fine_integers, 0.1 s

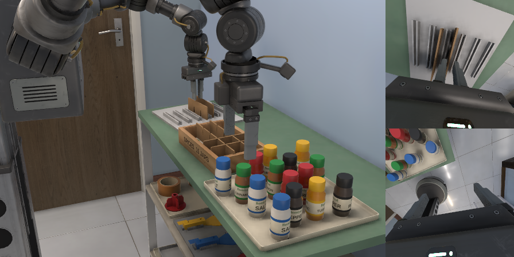R 420 -427 1052, 0 0 -100, 0 -100 0, 110. L 549 449 870, 0 0 -100, -96 -28 0, 16. Base. Camera 167 -1150 1375, 21 91 -36, 97 -23 -2
41958,-42682,105165,-31414,-1,3,11000,54932,44918,86993,-25155,18777,-50,1629,0,0,0

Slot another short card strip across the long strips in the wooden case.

41947,-42684,105164,-31415,-1,0,11000,54937,44904,86853,-25153,18769,-60,1628,0,0,1
